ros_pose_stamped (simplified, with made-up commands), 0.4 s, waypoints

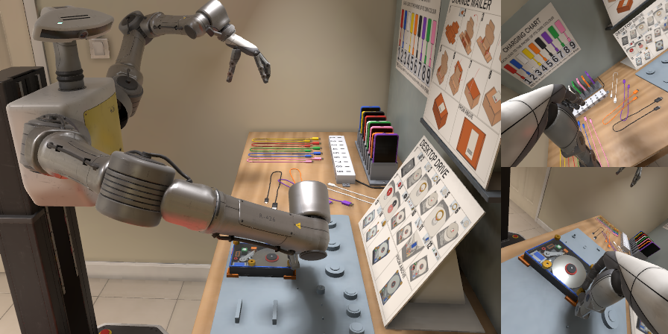R 605 -215 52, -1 2 -100, -11 99 2, 1, tips 18 38 123, 19 62 124, 7 49 68, -11 46 60. L 450 418 336, 0 0 -100, -100 0 0, 104, tips 9 10 133, 25 -112 135, 6 -113 135, -11 -113 131. Base. Camera 605 -1133 662, -9 92 -38, 100 9 -2
right_pose: {position: {x: 0.6054, y: -0.2150, z: 0.0519}, orientation: {x: 0.058, y: -0.998, z: -0.011, w: 0.003}}
right_gripper: {position: 0.0012}
right_thumb: {thumb_x: 0.0176, thumb_y: 0.0382, thumb_z: 0.1227}
right_index: {index_x: 0.0188, index_y: 0.0622, index_z: 0.1236}
right_middle: {middle_x: 0.0072, middle_y: 0.0490, middle_z: 0.0679}
right_ring: {ring_x: -0.0107, ring_y: 0.0462, ring_z: 0.0602}
left_pose: {position: {x: 0.4505, y: 0.4181, z: 0.3360}, orientation: {x: -0.707, y: 0.707, z: -0.002, w: 0.000}}
left_gripper: {position: 0.1037}
left_thumb: {thumb_x: 0.0088, thumb_y: 0.0099, thumb_z: 0.1331}
left_index: {index_x: 0.0249, index_y: -0.1125, index_z: 0.1348}
left_middle: {middle_x: 0.0065, middle_y: -0.1126, middle_z: 0.1353}
left_ring: {ring_x: -0.0114, ring_y: -0.1133, ring_z: 0.1313}
base: {forward: 0.0000, left: 0.0000, turn_left: 0.000}

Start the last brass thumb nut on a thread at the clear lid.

right_pose: {position: {x: 0.6045, y: -0.2161, z: 0.0515}, orientation: {x: -0.250, y: -0.968, z: -0.018, w: -0.004}}
right_gripper: {position: 0.0000}
right_thumb: {thumb_x: 0.0186, thumb_y: 0.0503, thumb_z: 0.1179}
right_index: {index_x: 0.0208, index_y: 0.0523, index_z: 0.1189}
right_ring: {ring_x: -0.0107, ring_y: 0.0460, ring_z: 0.0605}
left_pose: {position: {x: 0.4513, y: 0.4189, z: 0.3355}, orientation: {x: -0.707, y: 0.707, z: -0.002, w: 0.001}}
base: {forward: 0.0001, left: 0.0001, turn_left: 0.000}
